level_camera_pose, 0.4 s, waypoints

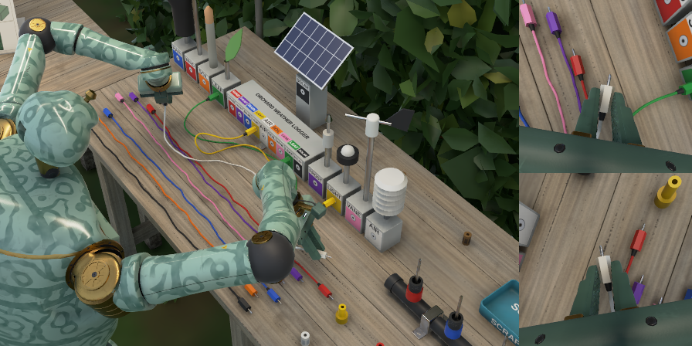R 82 1369 1121, 44 88 -19, -39 0 -92, 15. L -304 1361 1656, -3 88 47, 100 -1 7, 15. Base. Camera 2279, -2 71 71, 100 3 0
R520842530544588481461500408015 L424840664497588547600499507015 B500500500

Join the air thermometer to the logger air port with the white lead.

R526840531548588501504500400000 L444838646517589543593499464000
